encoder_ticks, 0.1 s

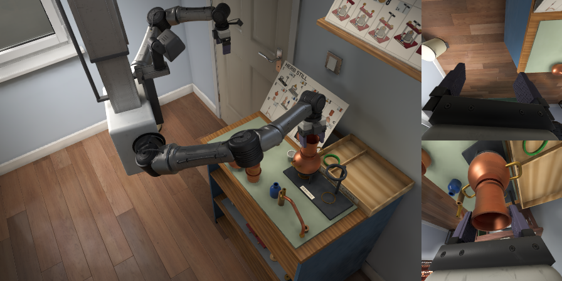R joints 113 32 -113 61 -81 97 -64, 657 -337 1102, -1 -26 -97, 100 -2 0, 64. L joints 132 49 -116 91 117 -98 38, 516 325 1190, 0 0 -100, 0 -100 0, 94. Torso joints 278. Base. Camera 78 -1116 2115, 15 67 -73, 95 -30 -8
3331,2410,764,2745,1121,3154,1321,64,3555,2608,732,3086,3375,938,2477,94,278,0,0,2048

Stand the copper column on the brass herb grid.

3327,2412,763,2751,1119,3149,1325,54,3556,2608,732,3087,3375,938,2477,94,278,0,0,2048
